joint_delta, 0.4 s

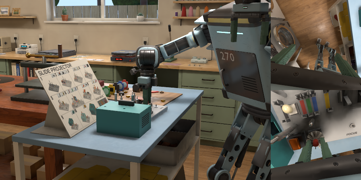R joints 79 36 -67 104 66 -99 -68, 467 -170 885, 0 0 -100, -78 -63 0, 24. L joints 143 67 -86 122 -59 111 -110, 332 313 1198, 0 0 -100, 15 -99 0, 110. Torso joints 458. Base. Camera 1175 1206 1282, -42 -88 -22, -90 43 0

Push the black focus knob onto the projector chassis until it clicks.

R508499504503508489504499
